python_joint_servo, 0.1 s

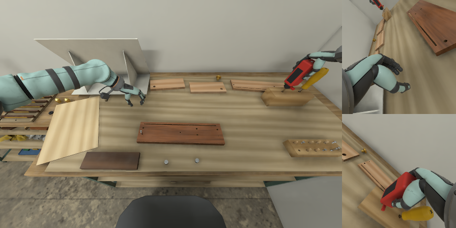R joints 64 77 -28 53 112 -81 12, 614 -549 187, 4 12 -99, 100 0 4, 36, tips 2 15 103, 16 62 105, 3 65 106. L joints 87 62 -82 85 134 -57 -27, 565 168 54, -5 2 -100, -31 95 4, 34, tips 13 -16 105, 18 -62 105, 4 -63 105. Torso joints 206. Base. Head 0 42. Camera 166 -2 480, 62 0 -79, 0 -100 0
right.servo_j([1.120, 1.344, -0.497, 0.926, 1.960, -1.422, 0.210])
right.gripper.move(0.036)
right.move_thumb(0.002, 0.015, 0.103)
right.move_index(0.016, 0.062, 0.105)
right.move_middle(0.003, 0.065, 0.106)
left.servo_j([1.511, 1.085, -1.432, 1.488, 2.342, -1.004, -0.469])
left.gripper.move(0.034)
left.move_thumb(0.013, -0.016, 0.105)
left.move_index(0.018, -0.062, 0.105)
left.move_middle(0.004, -0.063, 0.105)
torso.move(0.206)
base.move(0.000, 0.000, 0.000)
head.move(-0.001, 0.732)

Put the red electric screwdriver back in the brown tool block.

right.servo_j([1.120, 1.346, -0.497, 0.928, 1.960, -1.424, 0.213])
right.gripper.move(0.037)
right.move_thumb(0.002, 0.014, 0.103)
right.move_index(0.015, 0.063, 0.105)
right.move_middle(0.003, 0.066, 0.106)
left.servo_j([1.511, 1.086, -1.432, 1.489, 2.341, -1.003, -0.469])
left.move_middle(0.004, -0.062, 0.105)
